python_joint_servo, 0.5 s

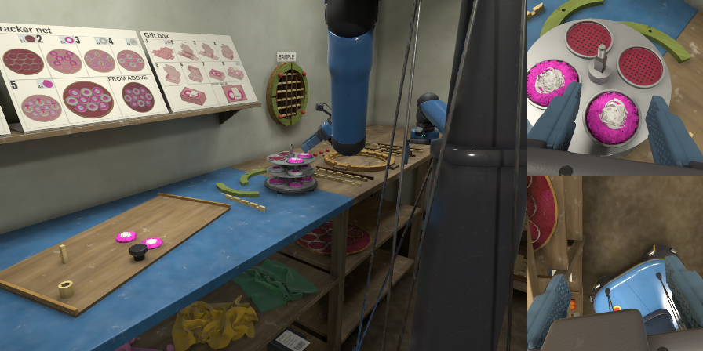R joints -3 24 85 0 -108 28, 572 -187 857, 0 0 -100, -42 -91 0, 94. L joints -16 23 82 -52 -104 -99, 588 251 922, 14 75 -64, 98 -19 0, 64. Torso joints 670. Base. Camera -789 405 1233, 95 1 -30, 0 -100 -1
right.servo_j([-0.057, 0.411, 1.479, 0.002, -1.886, 0.494])
right.gripper.move(0.094)
left.servo_j([-0.273, 0.410, 1.432, -0.904, -1.806, -1.727])
left.gripper.move(0.064)
torso.move(0.670)
base.move(0.000, 0.000, 0.000)

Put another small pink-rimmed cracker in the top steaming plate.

right.servo_j([-0.056, 0.410, 1.480, 0.002, -1.886, 0.493])
left.servo_j([-0.058, 0.445, 1.432, -0.924, -1.901, -1.681])
